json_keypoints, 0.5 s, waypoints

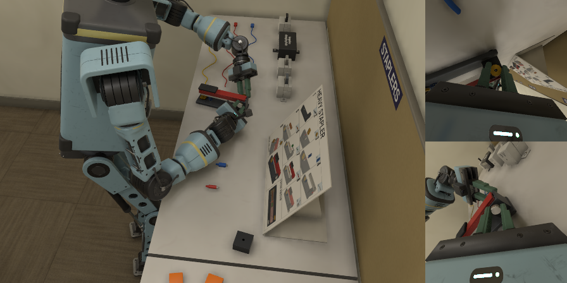R 437 29 48, 53 81 -25, 55 -55 -62, 20. L 476 88 46, -10 -83 -54, 68 -45 58, 22. Base. Camera 80 -1118 1087, 15 68 -72, 98 -21 0
{"right": {"points": [373.6, -68.4, 78.7, 425.5, 40.1, 60.6, 447.8, 17.9, 35.7]}, "left": {"points": [487.7, 188.2, 111.5, 490.1, 78.5, 58.6, 461.4, 97.7, 34.3]}, "base": [0.0, 0.0, 0.000]}

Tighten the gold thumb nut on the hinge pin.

{"right": {"points": [373.7, -66.8, 79.0, 415.4, 46.9, 55.9, 458.1, 14.1, 40.0]}, "left": {"points": [496.7, 185.0, 117.0, 497.4, 76.5, 58.4, 455.3, 104.8, 33.0]}, "base": [-0.1, 0.0, 0.000]}
